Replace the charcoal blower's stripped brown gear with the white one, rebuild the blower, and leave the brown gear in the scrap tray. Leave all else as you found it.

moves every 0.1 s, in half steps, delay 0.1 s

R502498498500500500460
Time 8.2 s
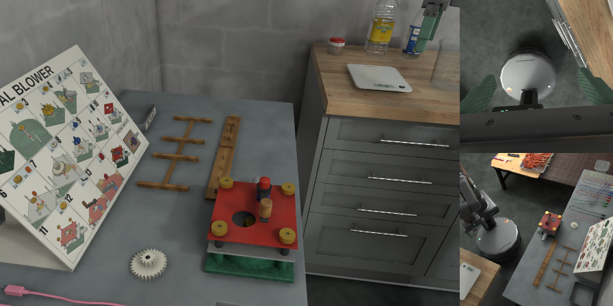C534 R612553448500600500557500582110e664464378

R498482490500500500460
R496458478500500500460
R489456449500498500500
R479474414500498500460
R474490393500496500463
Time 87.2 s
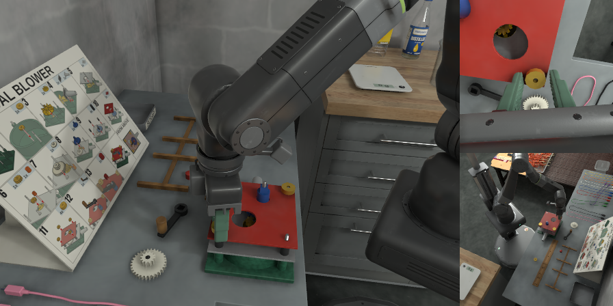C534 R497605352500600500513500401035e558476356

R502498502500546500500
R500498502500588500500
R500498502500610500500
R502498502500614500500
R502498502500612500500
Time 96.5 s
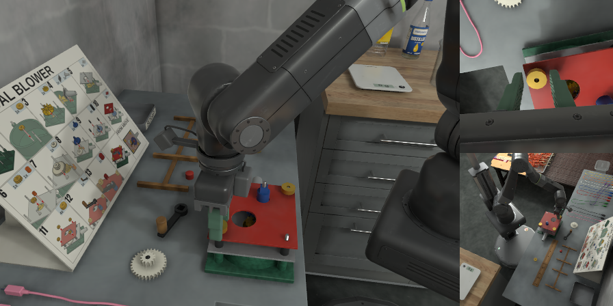C534 R497605352500600500534500594035e558476356

R500498502500612500500
R500498502500614500500
R502500502500614500500
R502500500500612502500
R502498500500612502500
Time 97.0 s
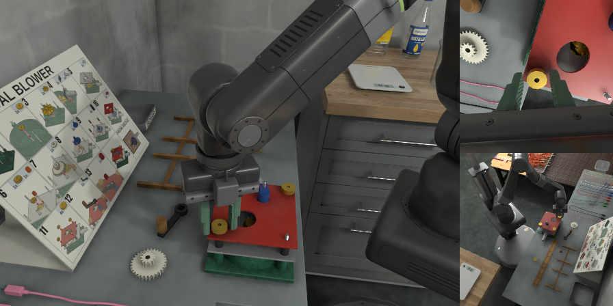C534 R497605352500600500599500516035e558476356

R502498502500612500500
R502498502500604500500
R502500502500566500500
R502498500500524500500
hold
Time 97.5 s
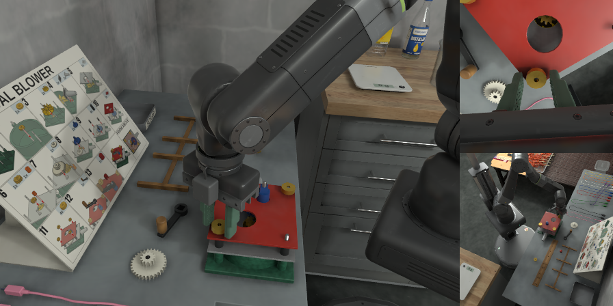C534 R497605352500600500579500439035e558476356

hold
R502500502500500500465
hold
hold
hold
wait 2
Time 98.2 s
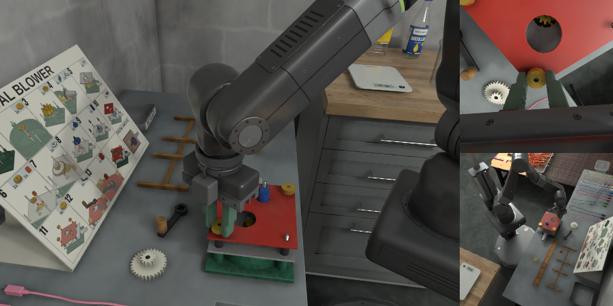C534 R497605352500600500579500439024e558476356

R502498500500492500500
R502498500500452500500
R502498500498408500500
R502498500498386500500
R502498500500382500500
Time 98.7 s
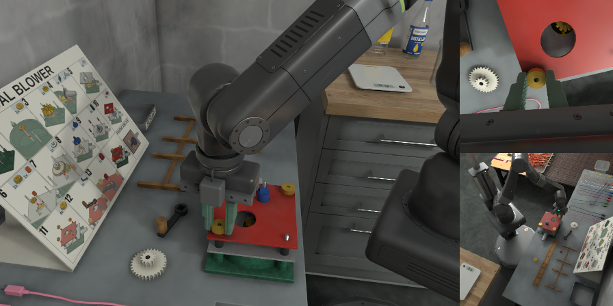C534 R497605352500600500598500480024e558476356

R500498500500384500500
R500498500498384500500
R500498500498384500500
R500498500498382500500
R500498500500382500500
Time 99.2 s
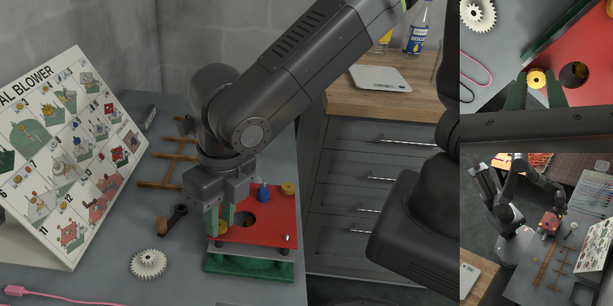C534 R497604352500600500562500578024e558476356

R500498500500384500500
R500498500498384500500
R500498500498382500500
R500498500500382500500
R500498498500384500500
